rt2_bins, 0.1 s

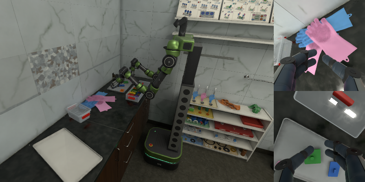R 593 -303 110, -3 2 -100, -58 81 3, 23, tips 0 -21 146, 12 20 147, -12 20 147. L 628 224 167, 61 28 -74, -26 -81 -52, 12, tips 0 15 145, 12 -14 147, -12 -14 146. Base. Camera -10 1477 866, 25 -85 -46, -95 -31 6

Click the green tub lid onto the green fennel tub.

0 145 132 120 129 127 126 203 128 128 128 128 128 128 128 128 128 128 128 128 128 128 128 231 128 128 128 128 128 128 128 128 128 128 128 128
